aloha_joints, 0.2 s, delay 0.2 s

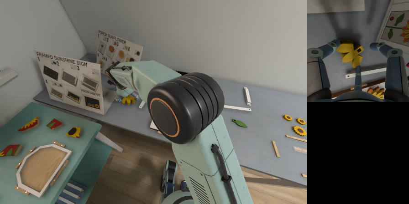R joints -55 38 74 -22 49 99, 393 520 42, 23 13 -97, 82 -55 12, 85, tips 0 -56 147, 36 21 146, -46 29 146. Torso joints 117. Base. Camera 58 233 574, 53 18 -83, 32 -95 0
[-0.963, 0.662, 1.293, -0.380, 0.852, 1.729, 0.60, 0.000, -0.056, 0.147, 0.036, 0.021, 0.146, -0.046, 0.029, 0.146, 0.117, 0.000, 0.000, 0.000]

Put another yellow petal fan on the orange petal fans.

[-0.960, 0.446, 1.543, -0.389, 0.774, 1.828, 0.50, 0.000, -0.050, 0.147, 0.036, 0.021, 0.146, -0.041, 0.020, 0.146, 0.117, 0.000, 0.000, 0.000]
